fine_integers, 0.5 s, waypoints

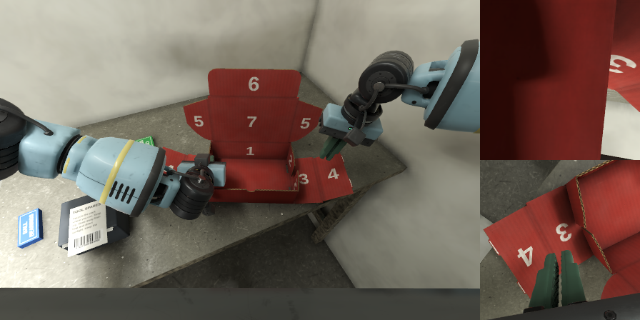R 509 -212 137, 1 17 -99, 22 96 17, 6. L 554 88 54, 85 -4 -53, 5 100 0, 3. Base. Head 0 52. Camera 169 0 545, 62 0 -79, 0 -100 0
50913,-21168,13657,-3424,-30988,-2633,551,55424,8813,5444,507,21298,-224,251,0,0,0,14,9069

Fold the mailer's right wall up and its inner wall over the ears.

52173,-30304,9413,-3161,-30094,-6862,0,55403,8765,4855,537,21290,-192,451,-7,6,3,28,9048
